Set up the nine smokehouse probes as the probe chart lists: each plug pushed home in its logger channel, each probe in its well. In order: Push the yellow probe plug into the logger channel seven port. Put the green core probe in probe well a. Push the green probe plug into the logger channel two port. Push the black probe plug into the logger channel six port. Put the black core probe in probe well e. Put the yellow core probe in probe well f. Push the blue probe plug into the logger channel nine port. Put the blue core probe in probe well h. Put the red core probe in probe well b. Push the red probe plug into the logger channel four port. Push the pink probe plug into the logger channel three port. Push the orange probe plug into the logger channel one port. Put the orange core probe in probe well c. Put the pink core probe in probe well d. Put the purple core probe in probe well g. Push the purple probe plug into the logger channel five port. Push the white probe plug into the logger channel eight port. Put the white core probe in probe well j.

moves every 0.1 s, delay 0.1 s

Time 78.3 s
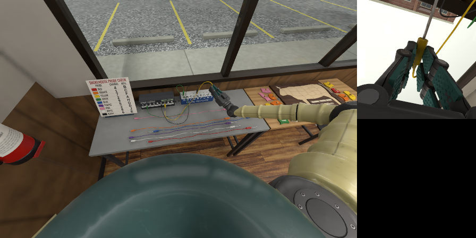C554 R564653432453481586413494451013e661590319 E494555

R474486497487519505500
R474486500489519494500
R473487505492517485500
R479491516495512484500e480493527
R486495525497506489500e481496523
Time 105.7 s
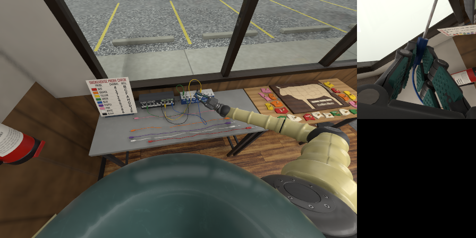C554 R538650414419468550441551437013e661619306 E494555

R526490515485518519500
R525491515486519519500
R525491515485519518500
R525493516484518518500
R525493516485518517500
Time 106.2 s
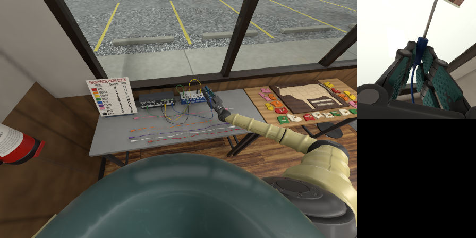C554 R552645423452465581413510452013e661628296 E494555

R523496516484518513500
R521498517482517508500
R518500519482515500500
R516500521482513491500
R510503524484510489500
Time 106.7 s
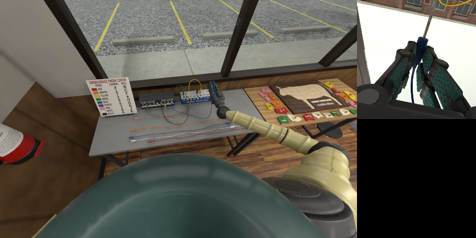C554 R564644433481489598402493480013e662626297 E494555

R503505528489506492500e493495520
R498504523495503496500
R499502511498501498500
hold
hold
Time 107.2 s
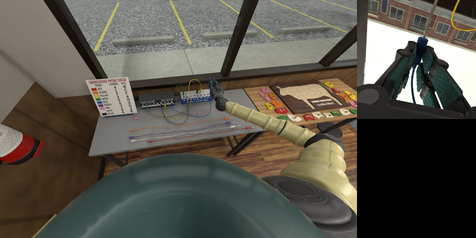C554 R565646441486500599401500486013e659624304 E494555

hold
hold
R499500500
R498500500
hold
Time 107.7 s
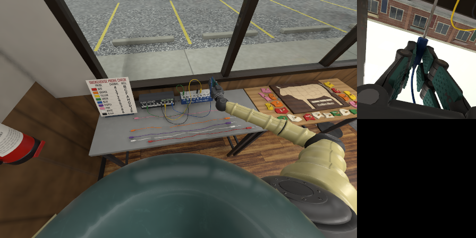C554 R564646441486500599401499486013e659624304 E494555

hold
R500499502
R502496514
R504494528e492502512
R505499538e487506516
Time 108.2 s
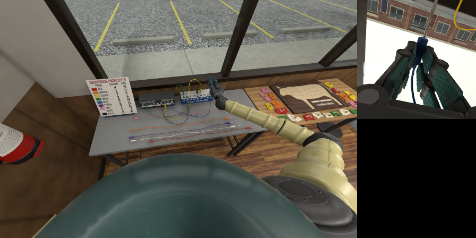C554 R565645448486500599401499486013e657625307 E494555

R505509539e484510517
R503525524e485516510
R501538507e488520500
R500540497e491520494
R500534495e493517494
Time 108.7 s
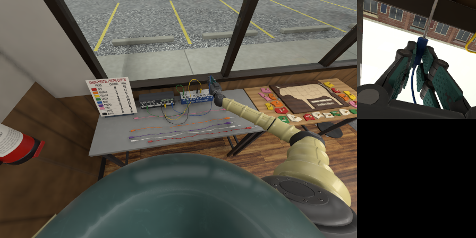C554 R567659458486500599401499486013e650634310 E494555

R500522496
R499511499
R499506500
R499505499
R500505499
